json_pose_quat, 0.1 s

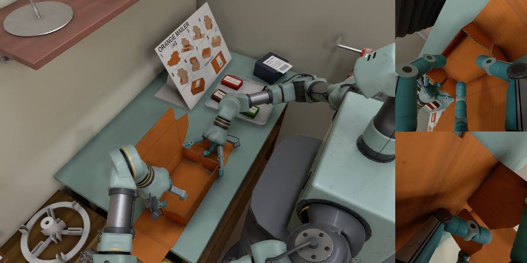R 443 -98 4, 5 76 -64, -3 64 76, 142, tips 0 32 99, 87 49 137, -98 60 125. L 421 128 146, -23 -33 -92, 28 88 -39, 50, tips 0 34 147, 29 -17 147, -28 -16 146. Base. Camera 137 451 933, 33 -55 -76, -86 -51 -1
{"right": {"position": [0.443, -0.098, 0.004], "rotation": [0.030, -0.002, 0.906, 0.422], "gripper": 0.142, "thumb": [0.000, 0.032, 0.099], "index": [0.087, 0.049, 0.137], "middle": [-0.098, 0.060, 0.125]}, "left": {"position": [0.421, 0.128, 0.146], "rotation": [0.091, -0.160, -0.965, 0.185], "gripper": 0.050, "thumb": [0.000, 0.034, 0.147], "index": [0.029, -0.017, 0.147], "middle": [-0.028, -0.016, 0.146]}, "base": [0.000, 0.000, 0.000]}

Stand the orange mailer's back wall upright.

{"right": {"position": [0.441, -0.095, -0.004], "rotation": [0.027, -0.005, 0.906, 0.423], "gripper": 0.134, "thumb": [0.000, 0.029, 0.104], "index": [0.082, 0.047, 0.141], "middle": [-0.093, 0.062, 0.129]}, "left": {"position": [0.431, 0.164, 0.151], "rotation": [0.052, -0.094, -0.948, 0.298], "gripper": 0.045, "thumb": [0.000, 0.032, 0.146], "index": [0.026, -0.016, 0.146], "middle": [-0.025, -0.014, 0.145]}}
